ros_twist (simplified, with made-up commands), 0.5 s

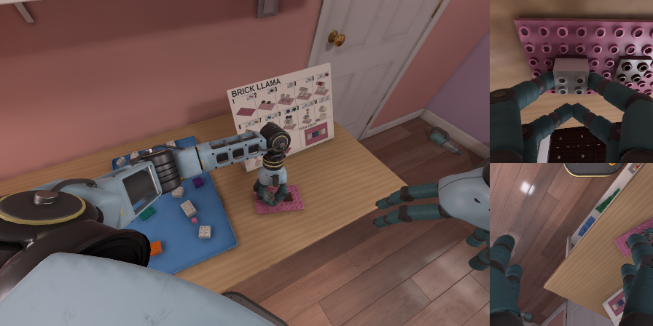R 361 -160 320, 0 0 -100, 0 100 0, 112, tips 19 -66 131, 19 66 131, -19 66 131, -19 -66 131. L 444 117 37, -28 -18 -94, 58 -82 -2, 25, tips 18 20 130, 19 -21 130, -19 -4 125, -19 6 126. Base. Camera 120 36 643, 54 30 -79, 48 -88 0

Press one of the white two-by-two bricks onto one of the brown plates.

right_twist: {linear: {x: -0.001, y: 0.000, z: 0.000}, angular: {x: 0.00, y: 0.00, z: 0.00}}
right_gripper: {position: 0.112}
right_thumb: {thumb_x: 0.000, thumb_y: 0.000, thumb_z: 0.000}
right_index: {index_x: 0.000, index_y: 0.000, index_z: 0.000}
right_middle: {middle_x: 0.000, middle_y: 0.000, middle_z: 0.000}
right_ring: {ring_x: 0.000, ring_y: 0.000, ring_z: 0.000}
left_twist: {linear: {x: -0.004, y: -0.003, z: -0.017}, angular: {x: 0.00, y: 0.00, z: 0.00}}
left_gripper: {position: 0.009}
left_thumb: {thumb_x: 0.000, thumb_y: 0.000, thumb_z: 0.000}
left_index: {index_x: 0.000, index_y: 0.000, index_z: 0.000}
left_middle: {middle_x: 0.000, middle_y: 0.000, middle_z: 0.000}
left_ring: {ring_x: 0.000, ring_y: 0.000, ring_z: 0.000}
cmd_vel: {linear: {x: 0.000, y: 0.000}, angular: {z: 0.000}}
